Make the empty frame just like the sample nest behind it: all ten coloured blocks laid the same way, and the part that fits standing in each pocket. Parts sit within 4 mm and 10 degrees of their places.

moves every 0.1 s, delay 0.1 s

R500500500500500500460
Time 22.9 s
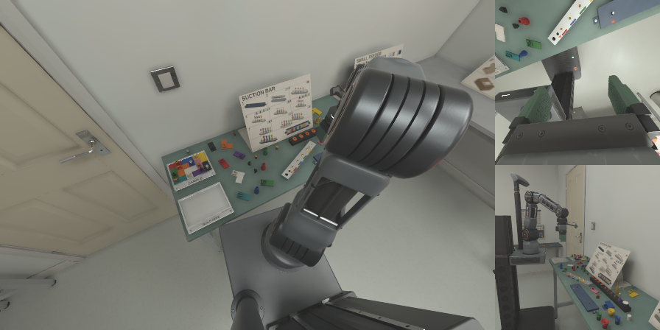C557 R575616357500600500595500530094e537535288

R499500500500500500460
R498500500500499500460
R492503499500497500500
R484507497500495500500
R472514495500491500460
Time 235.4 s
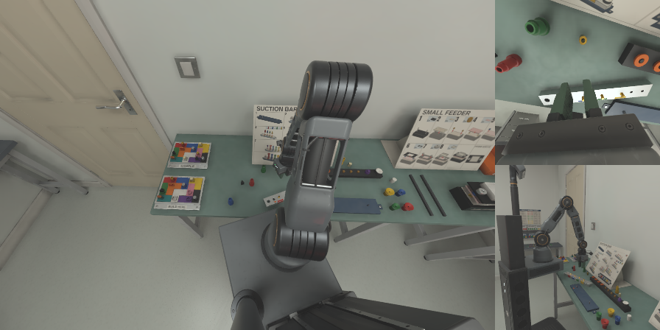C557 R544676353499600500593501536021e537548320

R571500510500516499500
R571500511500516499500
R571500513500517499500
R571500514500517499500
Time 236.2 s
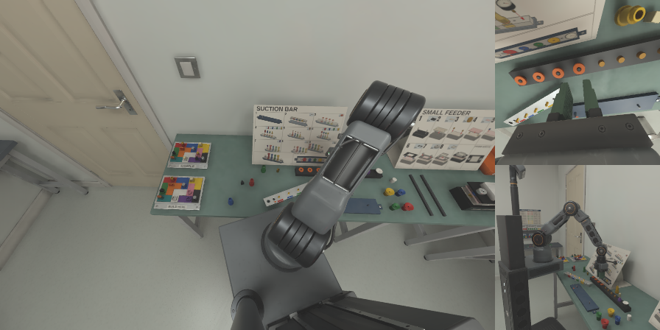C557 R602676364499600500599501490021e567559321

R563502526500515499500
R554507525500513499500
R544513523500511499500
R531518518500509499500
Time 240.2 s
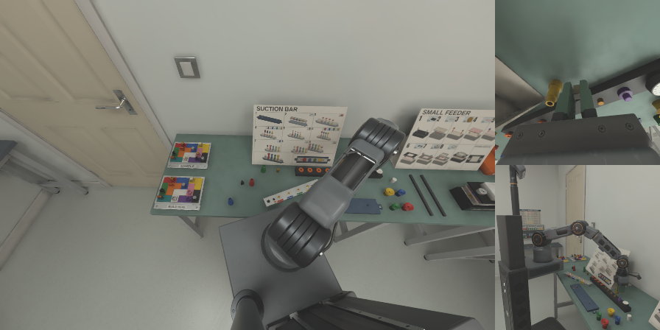C557 R633686378500600500593500463012e584589329

R478467492499494500500
R466474488500491501500
R452483484500487501500
R442491481500485500500
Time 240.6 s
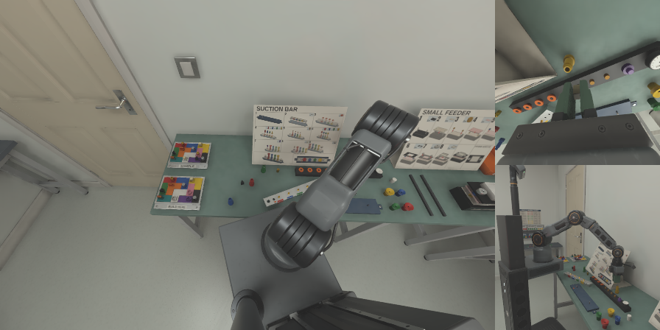C557 R622673374500600500596500473012e578573325

R436498479500484500500
R433500478499483501500
R431501479499482501500
R431500479500482501500
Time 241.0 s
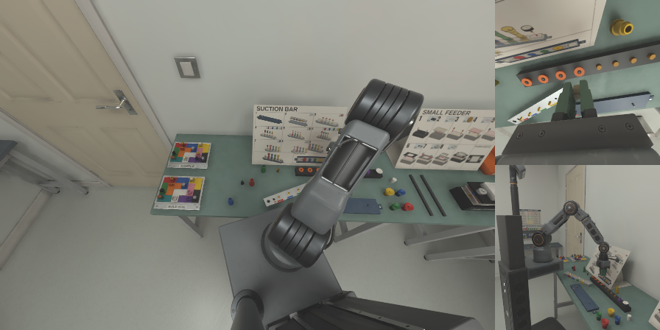C557 R595672365500600500600500496012e565558321

R431500480500482501500
R431501480500482501500
R431501482500482501500
R431501482500482501500
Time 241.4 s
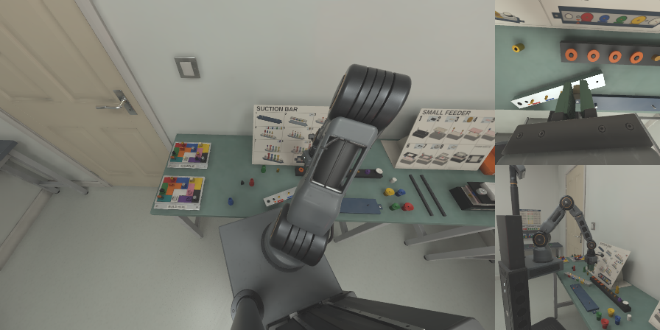C557 R567672357500600500597500522012e551549318

R430501482499482501500
R430501483499482501500
R429500484500482501500
R429500485500482501500
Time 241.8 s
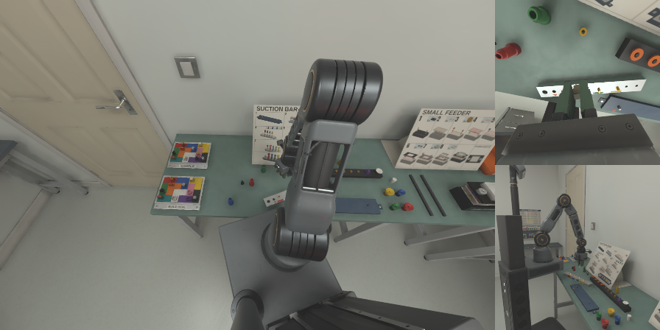C557 R538672349500600500588500547012e536545316

R429500485500482501500
R428501486500482501500
R429501486500483501500
R429500486499482501500
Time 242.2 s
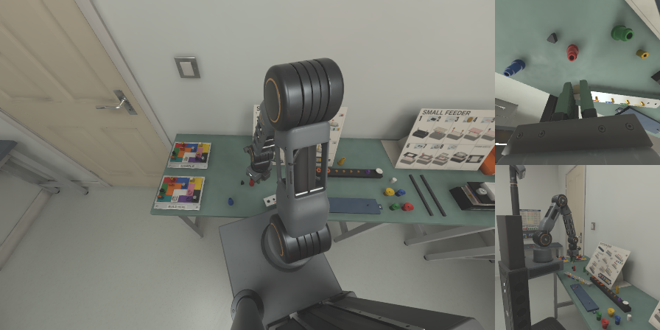C557 R508672343500600500573500568012e521543313

R428500487499482501500
R428500488500482501500
R428502489500482502500
R428503489499482501500
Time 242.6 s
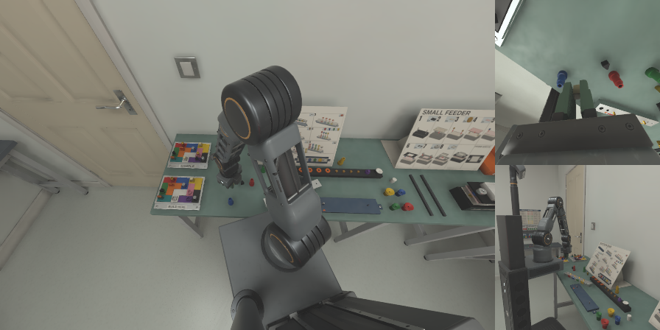C557 R479672337500600500554500584012e505545309

R427507490499482501500
R426511490500482501500
R428515491500483501500
R430517492500483501500
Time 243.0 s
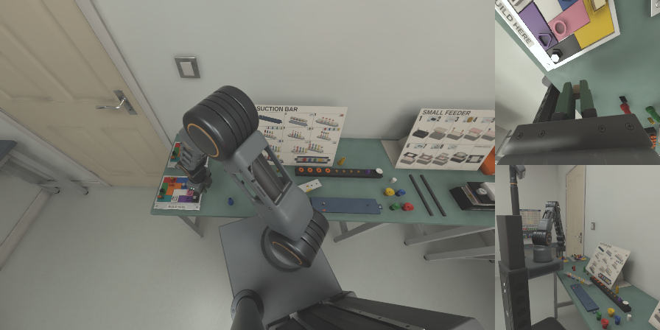C557 R450675333500600499530500595012e489553307

R434518493499484501500
R441518494499485501500
R454515496500488501500
R467512497500492501500
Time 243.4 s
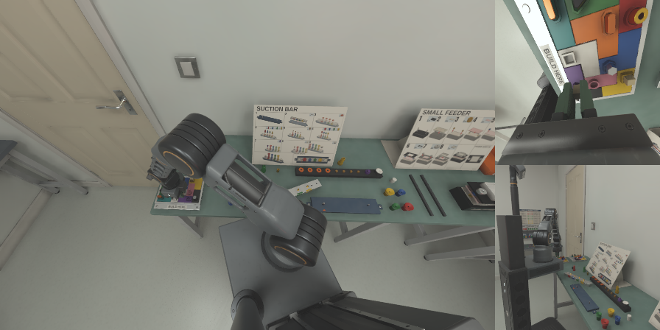C557 R424683330500600498508502600012e474566306

R481508499500496501500
R491505500
R496502500500499500500
R498500500
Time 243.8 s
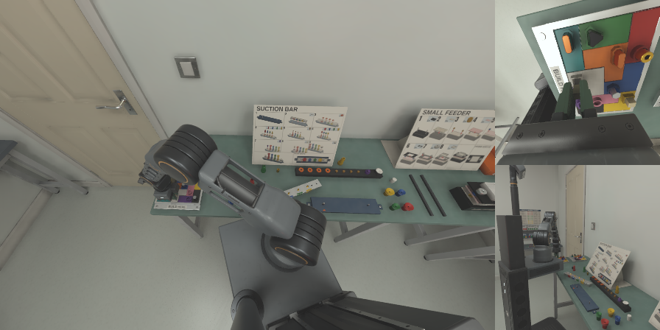C557 R417686330500600498503502600012e469573305

hold
hold
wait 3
R500502500
R499504500
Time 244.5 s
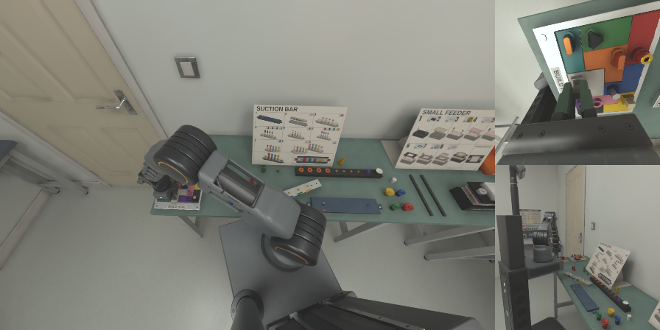C557 R417685330500600498502502600012e469573305

R498504500
R498504500
R498504501
R498504501
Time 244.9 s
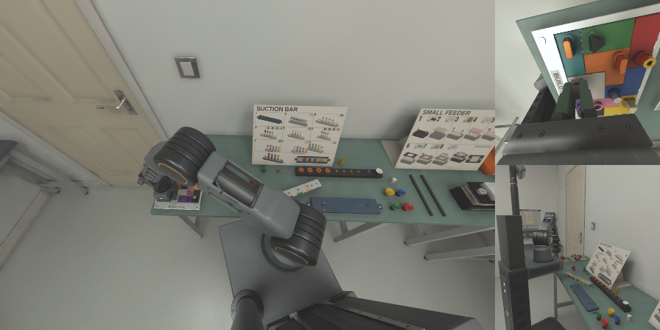C557 R416687330500600498502502600012e468575306

R499504501
R500504500
R501503500
R501503500
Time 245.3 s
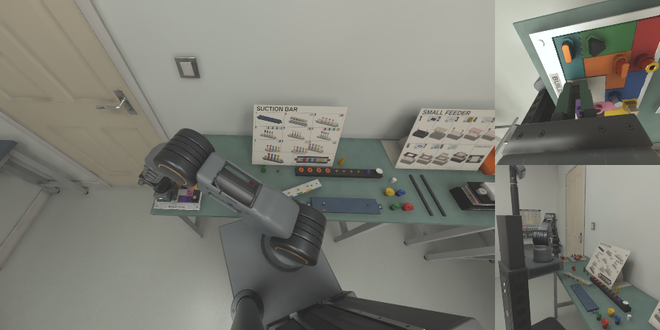C557 R415689330500600498502502600012e468576306

hold
hold
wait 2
R500500500500500501510
R500500500500500501508
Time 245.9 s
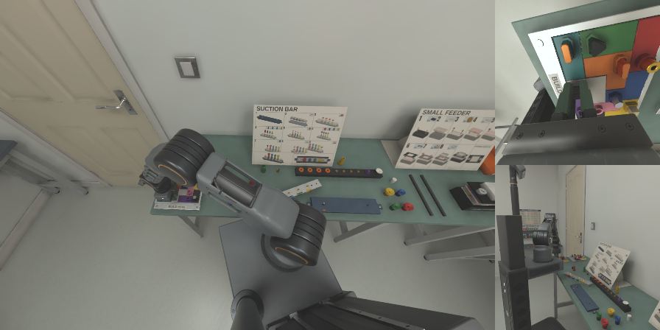C557 R416689330500600499502501600012e467577306

hold
hold
hold
hold
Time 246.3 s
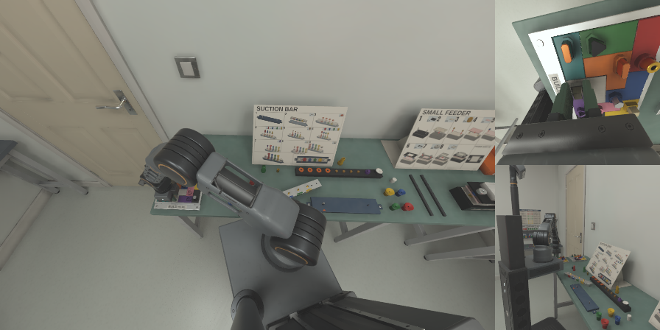C557 R416689330499600499502501600020e468576306

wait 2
R500496500
R501492500500500500511
R503487500
R506484502500499500500
R515488504500498499500
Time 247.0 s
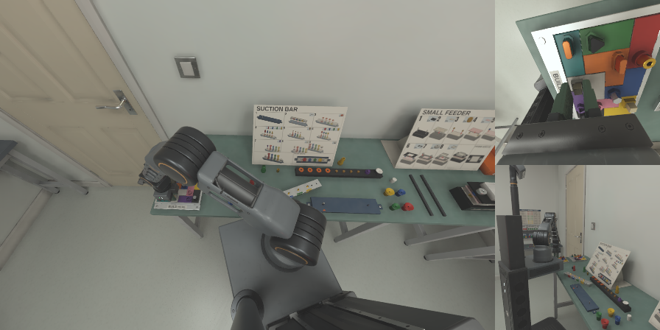C557 R416686330499600499502501600020e469574306

R526494507500498499500
R540499511501497500500
R551500514501496500500
R561501516500495500500
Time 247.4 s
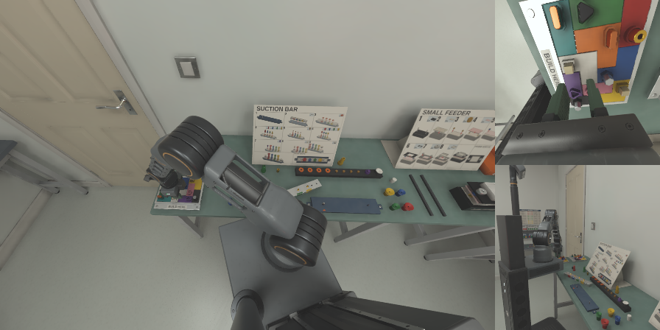C557 R426683333499600499499501600031e474567307

R566501518500494499500
R569502519500494499500
R569503519500494499500
R568503518501494499500
